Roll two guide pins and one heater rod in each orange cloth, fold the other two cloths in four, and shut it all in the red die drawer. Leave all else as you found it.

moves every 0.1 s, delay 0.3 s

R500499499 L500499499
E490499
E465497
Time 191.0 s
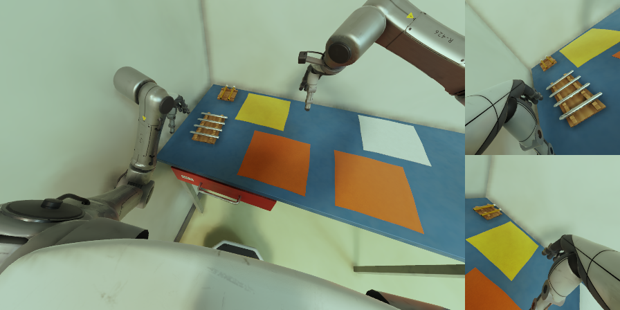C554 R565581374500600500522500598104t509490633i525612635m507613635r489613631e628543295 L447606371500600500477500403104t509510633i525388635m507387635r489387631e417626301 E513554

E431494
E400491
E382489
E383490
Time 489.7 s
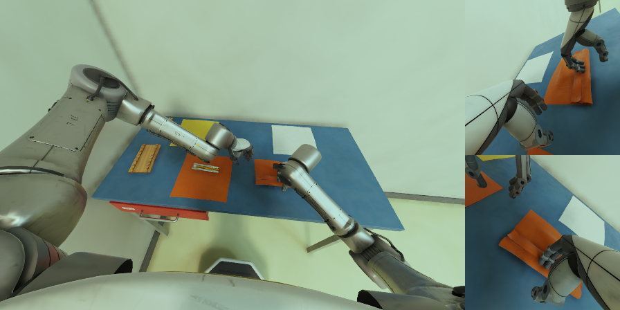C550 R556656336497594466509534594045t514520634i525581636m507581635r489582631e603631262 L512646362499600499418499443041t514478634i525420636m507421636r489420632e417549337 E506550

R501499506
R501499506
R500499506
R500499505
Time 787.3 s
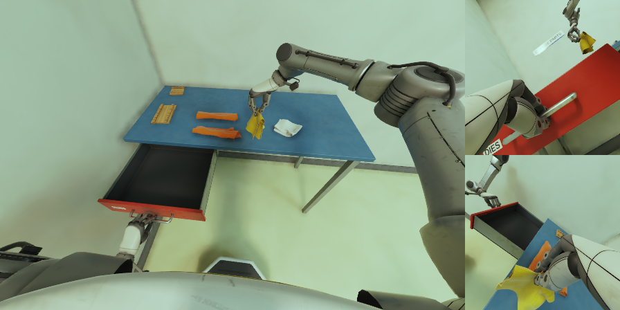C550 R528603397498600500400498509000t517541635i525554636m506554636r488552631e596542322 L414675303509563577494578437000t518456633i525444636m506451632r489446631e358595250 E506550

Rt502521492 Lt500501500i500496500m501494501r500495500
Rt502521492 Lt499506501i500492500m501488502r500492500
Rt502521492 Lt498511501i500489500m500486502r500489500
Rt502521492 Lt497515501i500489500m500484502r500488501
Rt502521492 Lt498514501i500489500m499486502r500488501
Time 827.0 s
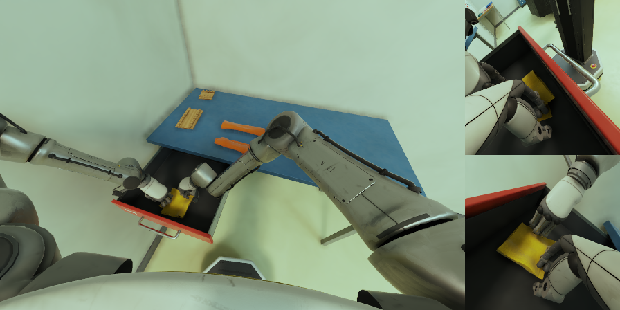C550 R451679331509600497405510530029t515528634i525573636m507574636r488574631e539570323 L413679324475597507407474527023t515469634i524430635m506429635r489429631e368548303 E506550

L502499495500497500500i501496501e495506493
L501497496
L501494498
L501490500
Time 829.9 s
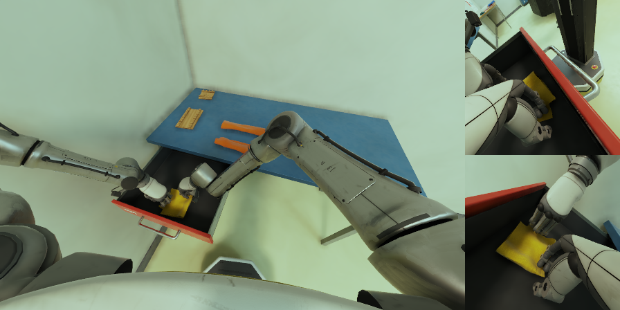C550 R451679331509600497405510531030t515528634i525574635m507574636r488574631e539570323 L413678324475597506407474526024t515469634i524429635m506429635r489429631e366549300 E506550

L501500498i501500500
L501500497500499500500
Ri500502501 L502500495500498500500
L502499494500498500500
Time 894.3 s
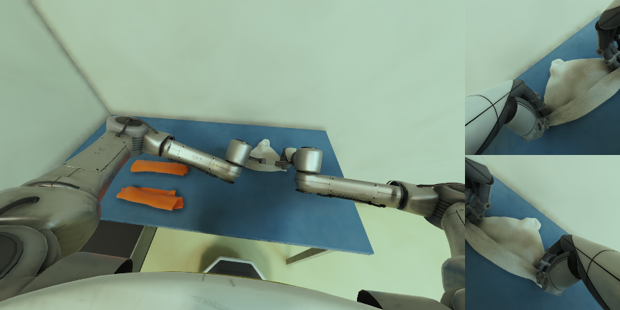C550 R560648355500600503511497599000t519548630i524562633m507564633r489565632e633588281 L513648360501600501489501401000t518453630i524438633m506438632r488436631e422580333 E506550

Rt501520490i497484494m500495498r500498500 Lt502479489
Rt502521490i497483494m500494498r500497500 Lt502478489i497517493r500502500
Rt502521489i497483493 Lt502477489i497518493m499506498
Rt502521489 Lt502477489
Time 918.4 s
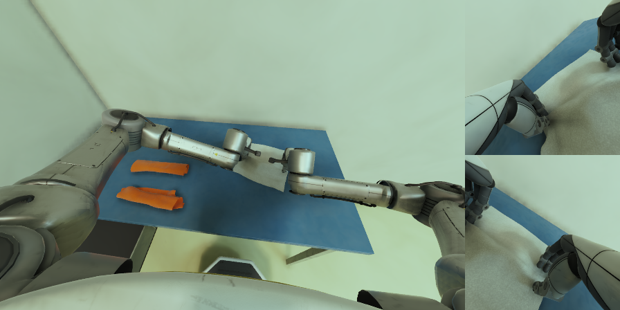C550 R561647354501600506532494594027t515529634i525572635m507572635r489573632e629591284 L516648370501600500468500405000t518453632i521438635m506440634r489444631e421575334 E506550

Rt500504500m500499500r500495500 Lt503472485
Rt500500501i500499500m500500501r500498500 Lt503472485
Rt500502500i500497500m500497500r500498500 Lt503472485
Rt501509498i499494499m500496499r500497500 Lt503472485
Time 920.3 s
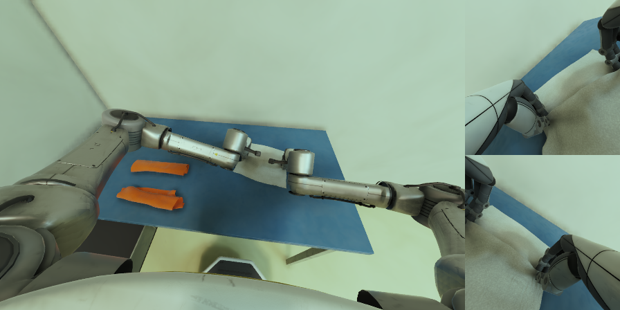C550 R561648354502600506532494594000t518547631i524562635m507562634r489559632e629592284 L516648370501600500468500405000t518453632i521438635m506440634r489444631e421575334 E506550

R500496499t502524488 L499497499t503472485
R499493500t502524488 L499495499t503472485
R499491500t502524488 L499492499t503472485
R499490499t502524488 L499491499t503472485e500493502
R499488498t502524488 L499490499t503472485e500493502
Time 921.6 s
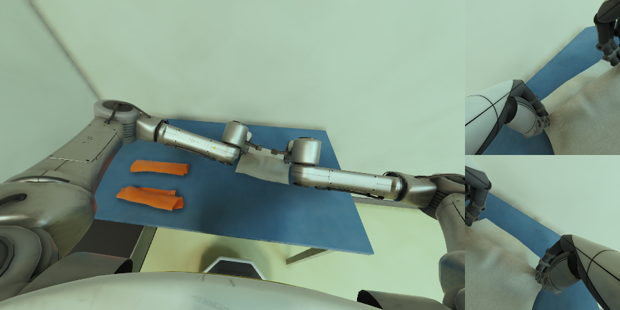C550 R561636355501600504533496594000t518547631i523562635m507562634r489558632e631586286 L515638369500600501468501405000t518453632i521438635m506440634r489444631e420569335 E506550

R500479505500498500500t502524488 L499482500500498499500t503472485
R501479507500497500500t502524488 L499480501500497500500t503472485
R501481508500497500500t502524488 L499480501t503472485e502485503
R501483509500497500500t502524488 L500481502500498500500t503472485e503485503
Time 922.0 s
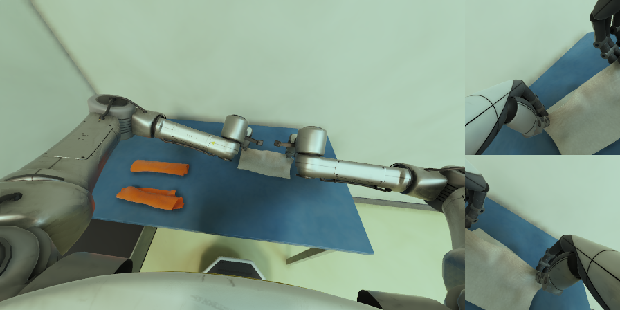C550 R561628356501600503530497595000t518547631i523562635m507562634r489558632e632581288 L515632370501600501469502405000t518453632i521438635m506440634r489444631e419565335 E506550

R501485511500497500500t502524488 L500482503500497500500t503472485
R501487515500497500500t502524488 L499484504500497500500t503472485
R501488518500496500500t502524488e499487507 L499485507500497500500t503472485
R502489520500496500500t502524488 L499485512499496501500t503472485
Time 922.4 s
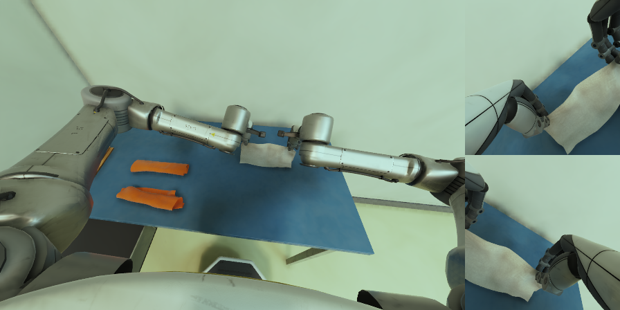C550 R562620360501600503526497597000t518547631i523562635m507562634r489558632e633575289 L515623371501600502472502404000t518453632i521438635m506440634r489444631e419559337 E506550

R502490522500496500500t502524488 L500486515499495501500t503472485
R501493522500496500500t502524488 L501488517500495500500t503472485
R501496520500496500500t502524488 L501492518500495500500t503472485
R501497518500497500500t502524488 L500495517499495500500t503472485
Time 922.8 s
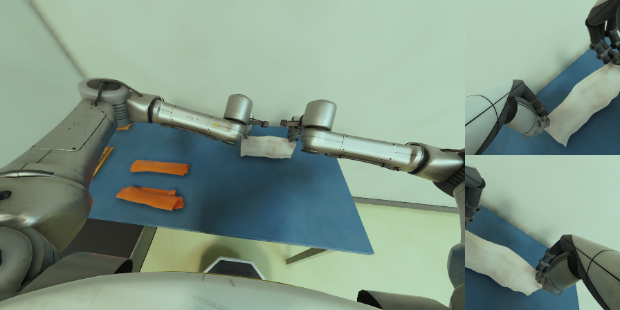C550 R563616369501600502520498598000t518547631i523562635m507562634r489558632e632570292 L515617375500600500478501403000t518453632i521438635m506440634r489444631e421555337 E506550

R501498517500498501500t502524488 L500498515499496500500t503472485
R501499516500498501500t502524488 L500499514500497500500t503472485e509497502
R501499516499497500500t502524488 L500499514500498500500t503472485
R500499516t502524488 L500498514500498500500t503472485
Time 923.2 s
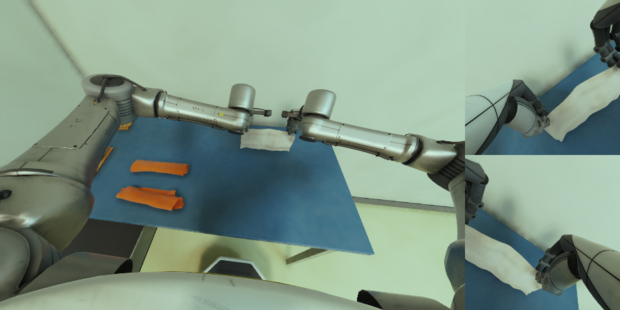C550 R564614378500600501515499599000t518547631i523562635m507562634r489558632e630568295 L516615383500600499485499401000t518453632i521438635m506440634r489444631e424553338 E506550

R500499511500499500500t502524488 L500499510500498500500t503472485
Rt502524488 Lt503472485
R499498499t502524488 Lt503472485
Rt502524488 Lt503472485
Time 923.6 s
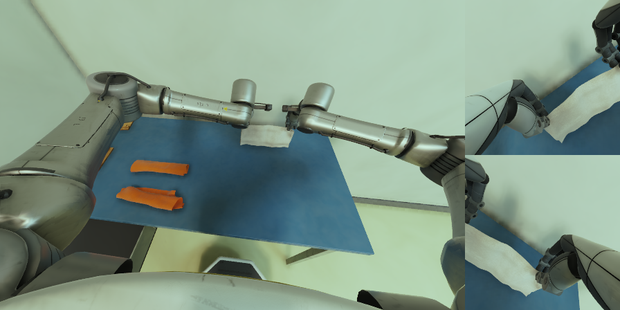C550 R564615385500600500512500599000t518547631i523562635m507562634r489558632e627568298 L516615389500600498488498401000t518453632i521438635m506440634r489444631e427552339 E506550

Rt502524488 Lt503472485
Rt502524488 Lt503472485
Rt502524488 Lt503472485
Rt502524488 Lt503472485
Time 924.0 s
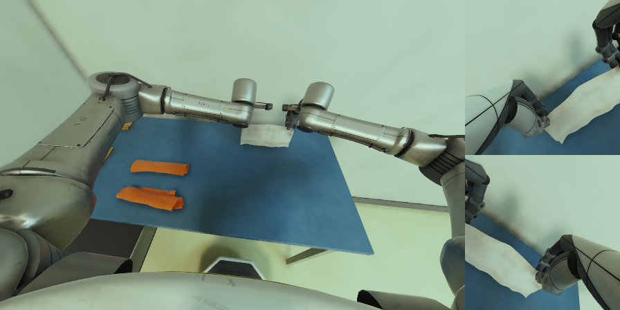C550 R564614385500600500512500599000t518547631i523562635m507562634r489558632e627568298 L516615390500600499489499401000t518453632i521438635m506440634r489444631e428552339 E506550

Rt502524488 Lt503472485
Rt502524488 Lt503472485
Rt502524488 Lt503472485
Rt502524488 Lt503472485
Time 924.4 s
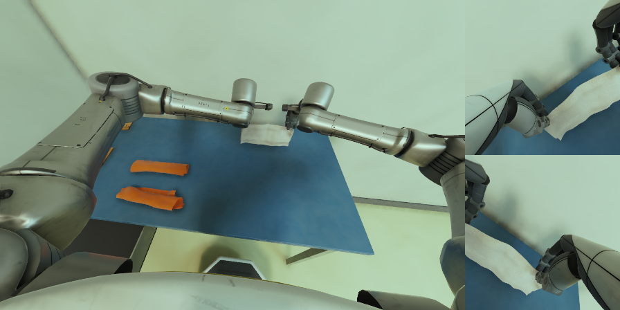C550 R564614385500600500512500599000t518547631i523562635m507562634r489558632e627568298 L516615390500600499489499401000t518453632i521438635m506440634r489444631e428552339 E506550

Rt502524488 Lt503472485
Rt502524488 Lt503472485
Rt502524488 Lt503472485
Rt502524488 Lt503472485
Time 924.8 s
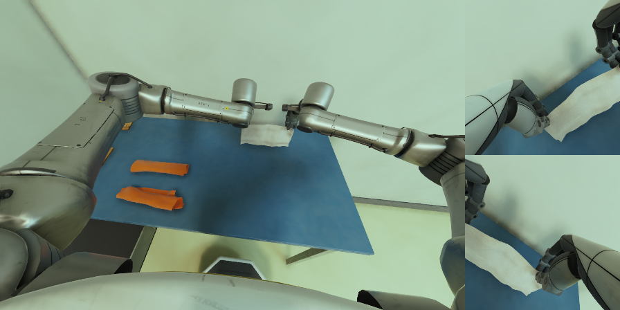C550 R564614385500600500512500599000t518547631i523562635m507562634r489558632e627568298 L516615390500600499489499401000t518453632i521438635m506440634r489444631e428552339 E506550

Rt502524488 Lt503472485
Rt502524488 Lt503472485
Rt502524488 Lt503472485
Rt502524488 Lt503472485
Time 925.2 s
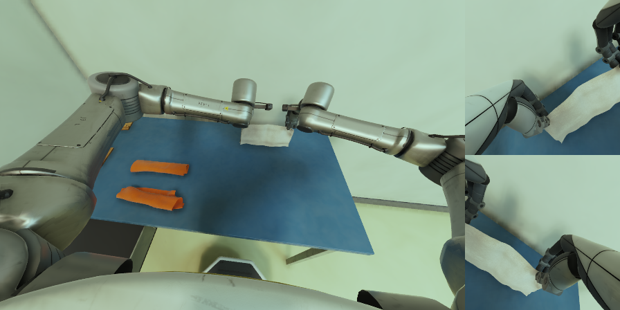C550 R564614385500600500512500599000t518547631i523562635m507562634r489558632e627568298 L516615390500600499489499401000t518453632i521438635m506440634r489444631e428552339 E506550

Rt502524488 Lt503472485
R499500499504500499500t502524488 L499499500504500499500t503472485
R499500500511500498500t502524488 L499500501510500499500t503472485
R500502500516500498500t502524488 L499502500515500498500t503472485
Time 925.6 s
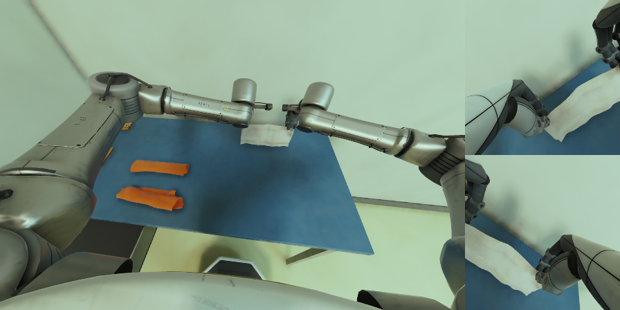C550 R564614385500600500512500599000t518547631i523562635m507562634r489558632e627568298 L516615390500600499489499401000t518453632i521438635m506440634r489444631e428552339 E506550

R499503498517499498500t502524488 L499504498518500498500t503472485
R499507494517499498500t502524488e505521486 L499507494518500498500t503472485
R498510490517500498500t502524488e504524484 L499511490517500497500t503472485
R497512486515500499500t502524488e502525484 L498513486514500498500t503472485
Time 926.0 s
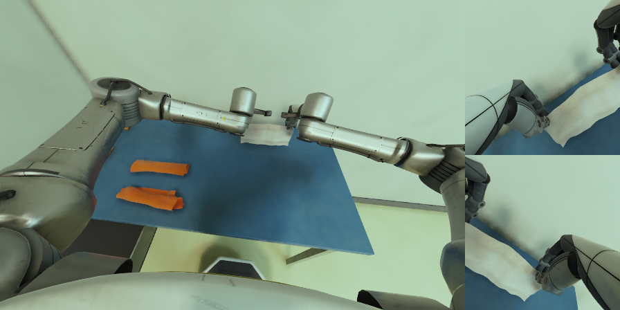C550 R564615386502599517512483598000t518547631i523562635m507562634r489558632e629572295 L516615391502599515489515402000t518453632i521438635m506440634r489444631e426555338 E506550

R496512484510500499500t502524488 L498512483510500499500t503472485
R497511482506500499500t502524488 L497510482506500499500t503472485
R497510481t502524488 L497510481503500499500t503472485e497511497
R497509480502500500500t502524488 L497510481t503472485e499508498
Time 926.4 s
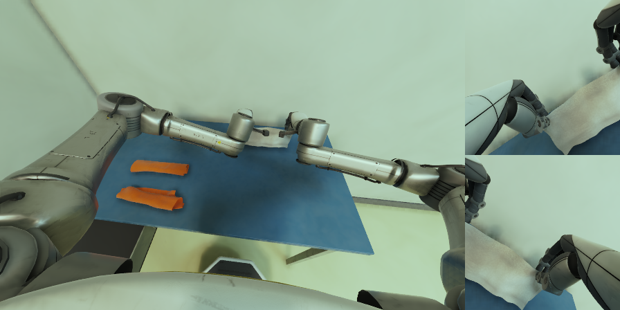C550 R564619383504593538511462592000t518547631i523562635m507562634r489558632e631581288 L516620388504593536490536407000t518453632i521438635m506440634r489444631e424564337 E506550

R497509481t502524488 L497510481t503472485e499508498
R497511482t502524488 L497510482500500500500t503472485e499511497
R497511483t502524488 L497511482t503472485e500510497
R497512483t502524488 L497512482t503472485
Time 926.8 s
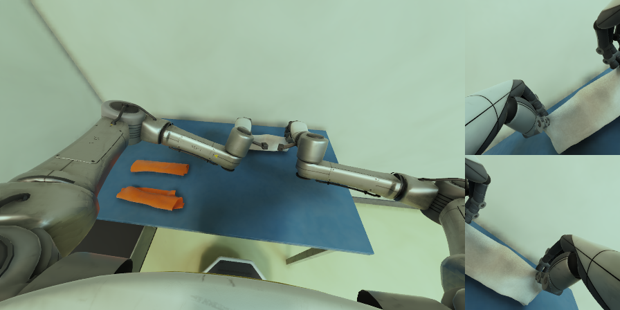C550 R563624375505591542511458590000t518547631i523563635m507562634r489558632e632587283 L515624380505591540490540409000t518453632i521438635m506440634r489444631e423570336 E506550

R497511483t502524488 L498511483t503472485
R498512482t502524488 L498512483t503472485
R498512482t502524488 L497512483t503472485
R497512483t502524488 L496512483t503472485e501510497
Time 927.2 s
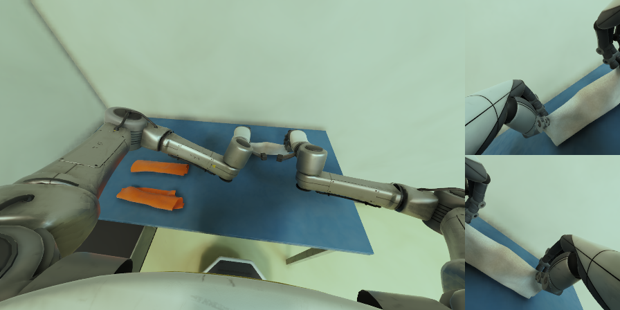C550 R562629368505591542511458590000t518547631i523563635m507562634r489558632e633591279 L514629373505591540490541409000t518453632i521438635m506440634r489444631e423574334 E506550

R496512483t502524488 L497512483t503472485e501510497
R497511484t502524488 L497512483t503472485e501510497
R497510484t502524488 L498511484t503472485e501509497
R497510484499500500500t502524488 L498510484t503472485
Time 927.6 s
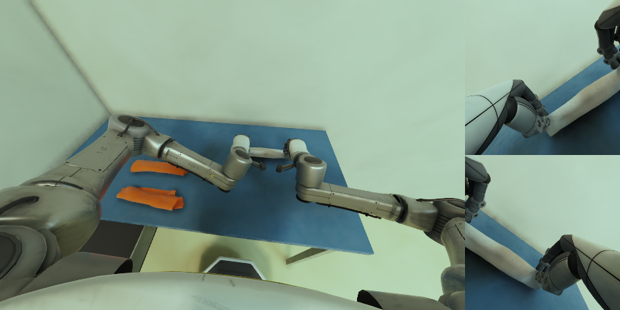C550 R561634361505591542511458590000t518547631i523563635m507562634r489558632e634595274 L514635366505591540490541409000t518453632i521438635m506440634r489444631e423579333 E506550

R497510485t502524488e501503495 L498510485499500500500t503472485
R498509485499500500500t502524488 L497509485t503472485
R498507486t502524488 L497508486499500501500t503472485
R498507487499500500500t502524488 L497507487t503472485
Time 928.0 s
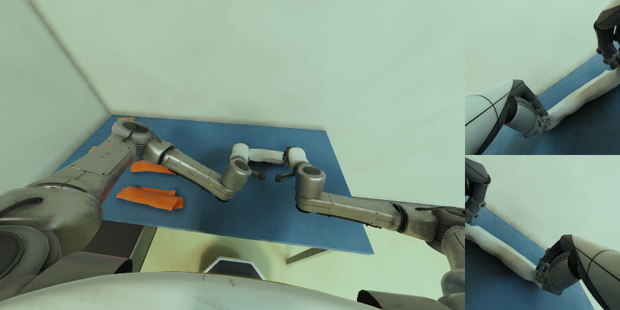C550 R561639355505591541511458590000t518547631i523563635m507562634r489558632e634598270 L513640359505592540490540409000t518453632i521438635m506440634r489444631e423583331 E506550

R498506487t502524488 L498505487t503472485
R497504488t502524488 L498504488t503472485e501504498
R497504488t502524488 L498504488t503472485e501503499
R498503489t502524488 L498503488t503472485e501504499
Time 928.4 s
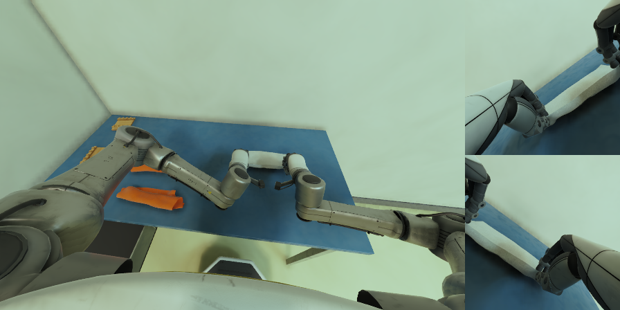C550 R560643349504591541511459591000t518547631i523563635m507562634r489558632e634601266 L512643353504592539490539409000t518453632i521438635m506440634r489444631e423588329 E506550

R498502489t502524488 L498502489t503472485e500505498
R499500492t502524488 L499501492t503472485e500504498
R499500496t502524488 L499500496t503472485e500501499
Rt502524488 Lt503472485e499499501
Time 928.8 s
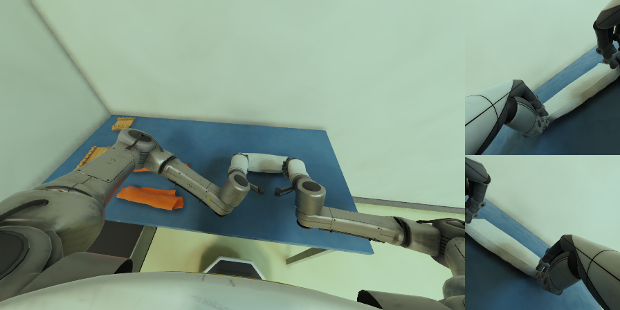C550 R559644344504591541511459591000t518547631i523563635m507562634r489558632e635602264 L511645349504592539490539409000t518453632i521438635m506440634r489444631e424590329 E506550

Rt502524488 Lt503472485
R499499499t502524488 Lt503472485
Rt502524488 Lt503472485
R499499498499500500500t502521490i499483493m499493497 L499499498499500499500t503475487i501519492m500506497
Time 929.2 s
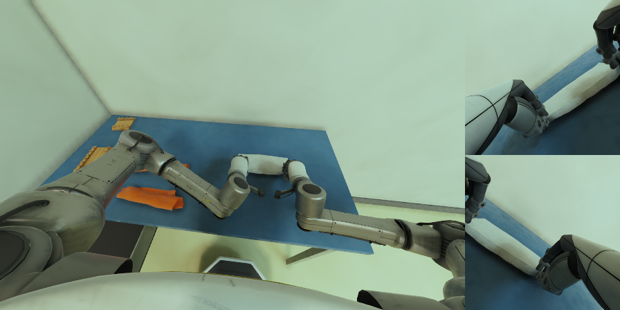C550 R559645343504591540511459591000t518547631i523563635m507562634r489558632e635602263 L511645348504592539490539409000t518453632i521438635m506440634r489444631e424590329 E506550

R499498498496500500500t500509497i500490497m499497499r500503500 L499498498496500500500t501488495i501512496m500502499r499497500
R499497498495500500500t498493502i501501500m499503501r500508500 L499498497495500501500t499504501i502501500m500497501r499493500
R499498498494500500500t498487503i500505500m500505501r500509500 L499498497494500500500t498512502i501495500m500495501r500490500
R499498498494500501500t497486503 L499498497494500500500i502497500m500497501r500494500
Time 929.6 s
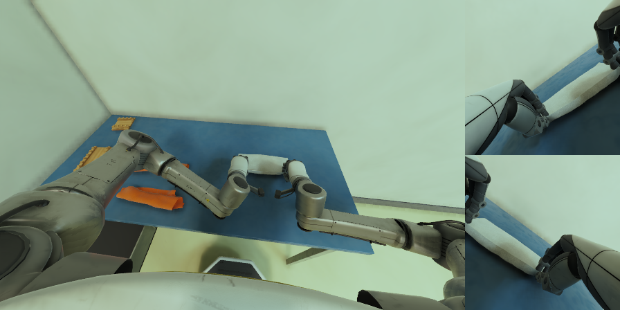C550 R559645343504592538511462592000t518547631i525562635m507562634r489558632e635602264 L511645347504593537490537408000t518453632i524439635m506439634r489443631e423590329 E506550

R499497498494500501500t498488502i500507501m500506500r500506500 L499498498494500501500t498512501i502493500m500495500r500494500
R499497498494500501500t499496501i500502501m500502500r500502500 L499498498494500501500t499504500i501498500m500498500r500499500
R499498498494500500500t499496500i500504500m500504500r500504500e501492508 L499498497494500501500t499504500i500496500m500496500r500496500e498492503
R499498498494500500500t500499500i500502500m500502500 L499497497494500500500t500501500r500498500
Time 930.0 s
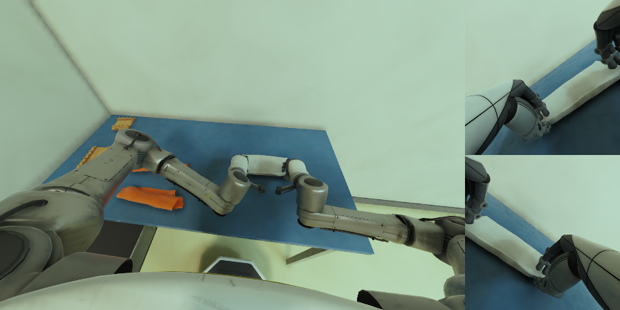C550 R559644342503595531511469594016t516535634i525567635m506567635r489567632e635600265 L511645346504596529490530405011t516463634i525436635m506436635r489435631e423589329 E506550

R499498498494500501500t499495500i500505500m500505500r500505500 L499498498494500500500t499504500i500495500m500495500r500494500
R499498497494500501500t500499500i500501500m500501500r500501500 L499499498494500501500t500502500i500497500m500497500r500497500
R499498497494500500500t499496500i500504500m500504500r500504500 L499498497494500501500t499505500i500495500m500494500r500495500
R499498498494500500500t500498500i500502500m500502500r500502500 L499498497494500501500t500502500i500498500m500498500r500498500
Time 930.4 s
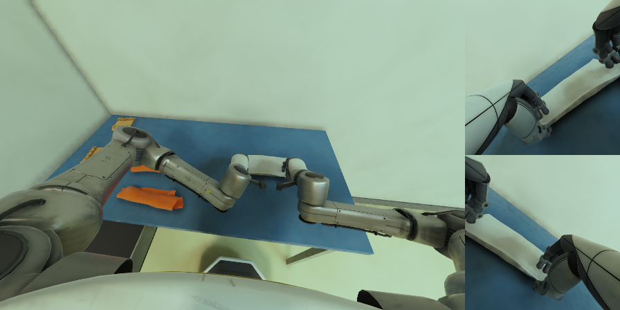C550 R559644341503597522511478597024t515531634i525571635m506571635r489571632e635598268 L511645345503598520489521403020t516467634i525432635m506432635r489431631e422587330 E506550

R498498498494500501500t499495500i500505500m500505500r500505500 L499498497494500500500t499505500i500495500m500495500r500495500
R499498498496500501500t499495500i500505500m500505500r500505500 L499498498496500500500t499506500i500494500m500495500r500494500
Ri500504500 Lr500495500
Rm500502500
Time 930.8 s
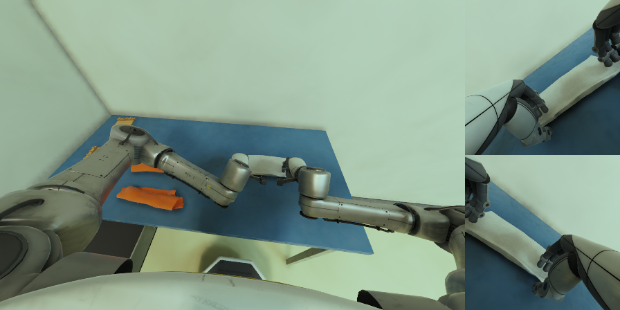C550 R559644340502599513511487598031t515527634i525574635m506574635r489575632e636595270 L511644344502599511489512401028t515471634i525427635m506427635r488426631e421586330 E506550

R499499499
hold
R499497499499500500500 L499496499499500500500
R499492497 L499492497
R499488497498500500500 L499489497498500500500e500491504
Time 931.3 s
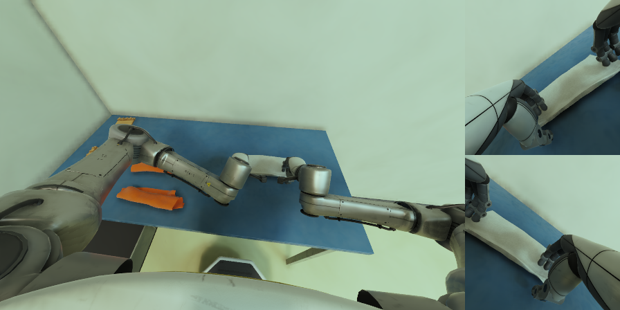C550 R559644340501599511511489599040t514523634i525579635m506579635r489580632e636594271 L511644344502600509489509401039t514477634i525421635m506422635r488421631e421585330 E506550

R499486497498500500500e502489508 L499487497
R499485499497497500500t500499500i500501500m500501500 L498485498498502501500
R500484501497491500500 L496485500497506501500
R501484503497486500500t500498500i500502500m500502500r500502500 L492484501496508501500
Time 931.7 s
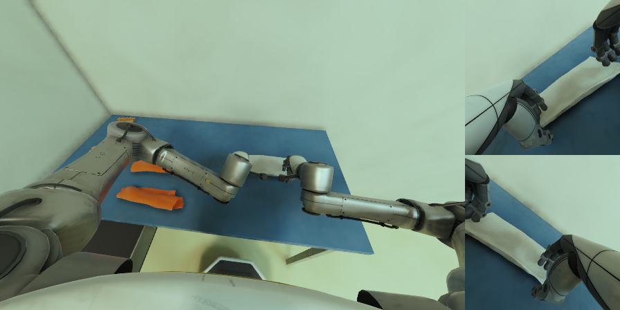C550 R559640339501600508511492599040t514523634i525579635m506579635r489580632e636593272 L511641343502600507489507401040t514477634i525421635m506422635r488421631e421583331 E506550

R502483506497484500500 L487483502497509501500
R502482508497484500500t500498500i500502500m500502500r500502500 L484481503497510500500
R503480510497484500500 L481480505497510500500
R502483508498488500500 L483484504497507500500
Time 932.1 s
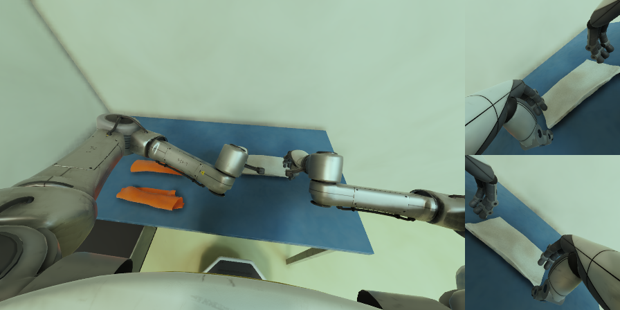C550 R559634340500600504497496600043t514522634i525580635m506580635r489581632e640584273 L509634343500600502480502402040t514477634i525421635m506422635r488421631e417577332 E506550

hold
R500498500500499500500 L498497499500501500500
R500499499500500500500 L500499499e501496501
R500499499
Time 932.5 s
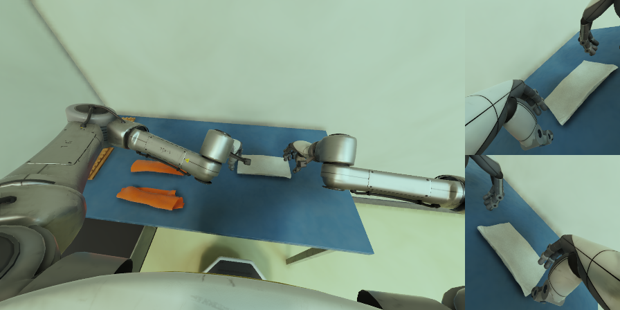C550 R561627344500600500477500597045t514520634i525582636m506582635r489582632e644572274 L502628345500600498469498405040t514477634i525421635m506422635r488421631e406568331 E506550

hold
R498499500500496500500t500499500r500501500 L498500500
R496499503500489500500 L495499501500501500500
R494500505500485500500i500501500m500501500 L494498502500503500500
